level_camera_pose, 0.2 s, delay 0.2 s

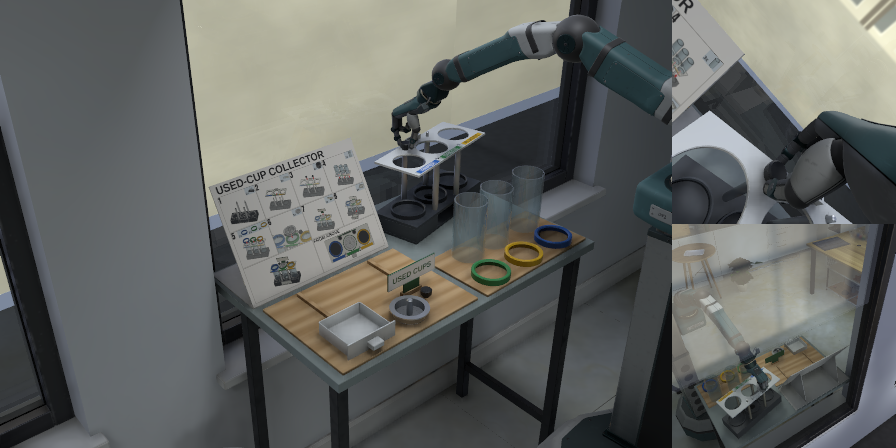R 162 852 1911, 0 100 0, -74 0 67, 11, tips 15 28 124, 16 63 125, 7 45 70. Base. Camera 1077, -1 50 87, 100 3 0
R540713728500600500426500567011t500500500i500500500m500500500 B500500500

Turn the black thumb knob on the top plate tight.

R541713728500600500426500567017t494496499i504505499m500500499
